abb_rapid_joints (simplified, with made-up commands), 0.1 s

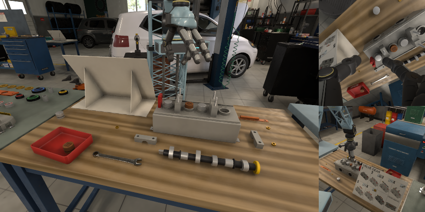R joints 27 19 17 118 -10 42 -33, 600 -123 273, 2 -2 -100, 88 48 1, 48, tips 0 -37 176, 30 124 157, 0 35 178, -30 125 157. Torso joints 578. Base. Camera 1221 -312 394, -87 16 -47, 18 98 0
MoveAbsJ [26.6,19.5,16.7,118.0,-9.6,42.5,-32.7], v10, fine, tool0;
g_MoveTo 48.2;
Set_thumb [0.0,-36.7,175.7];
Set_index [30.3,124.4,156.9];
Set_middle [0.0,34.8,177.9];
Set_ring [-30.3,124.7,156.9];
Set_torso [577.8];
Set_base [0.0,0.0,0.0];

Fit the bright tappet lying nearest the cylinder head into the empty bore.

MoveAbsJ [25.1,17.6,18.7,120.8,-9.2,42.0,-34.3], v300, fine, tool0;
g_MoveTo 48.5;
Set_index [30.3,124.5,156.8];
Set_middle [0.0,35.6,177.8];
Set_ring [-30.3,124.3,157.2];
Set_base [0.2,0.0,0.0];
